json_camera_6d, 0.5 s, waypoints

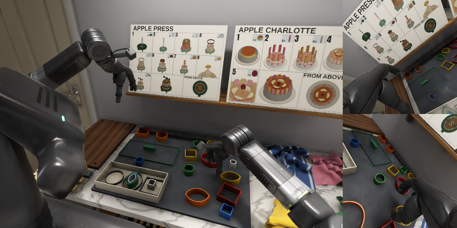R 165 198 777, 2 88 48, -14 -47 87, 55, tips 15 12 124, 24 81 125, 6 82 125, -10 40 66, -21 39 60. L -170 -78 773, 2 88 48, -30 46 -84, 96, tips 15 12 123, 23 -106 124, 6 -106 125, -10 -40 66, -21 -39 60. Base. Camera 1505, -2 -88 -48
{"right": {"position": [0.165, 0.198, 0.777], "rotation": [-0.990, 0.084, -0.115, -0.141, -0.475, 0.869], "gripper": 0.055, "thumb": [0.015, 0.012, 0.124], "index": [0.024, 0.081, 0.125], "middle": [0.006, 0.082, 0.125], "ring": [-0.010, 0.040, 0.066], "little": [-0.021, 0.039, 0.060]}, "left": {"position": [-0.170, -0.078, 0.773], "rotation": [0.954, 0.127, -0.270, -0.298, 0.461, -0.836], "gripper": 0.096, "thumb": [0.015, 0.012, 0.123], "index": [0.023, -0.106, 0.124], "middle": [0.006, -0.106, 0.125], "ring": [-0.010, -0.040, 0.066], "little": [-0.021, -0.039, 0.060]}, "base": [0.000, 0.000, 0.000]}

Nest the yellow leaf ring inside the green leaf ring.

{"right": {"position": [0.231, 0.212, 0.786], "rotation": [-0.996, -0.030, 0.089, 0.092, -0.480, 0.873], "gripper": 0.055, "thumb": [0.015, 0.011, 0.124], "index": [0.024, 0.082, 0.125], "middle": [0.006, 0.082, 0.125], "ring": [-0.010, 0.040, 0.065], "little": [-0.021, 0.039, 0.059]}, "left": {"position": [-0.170, -0.078, 0.773], "rotation": [0.954, 0.126, -0.271, -0.298, 0.461, -0.836], "gripper": 0.096, "thumb": [0.015, 0.012, 0.123], "index": [0.023, -0.106, 0.124], "middle": [0.006, -0.106, 0.125], "ring": [-0.010, -0.041, 0.066], "little": [-0.021, -0.039, 0.059]}, "base": [0.000, 0.000, 0.000]}
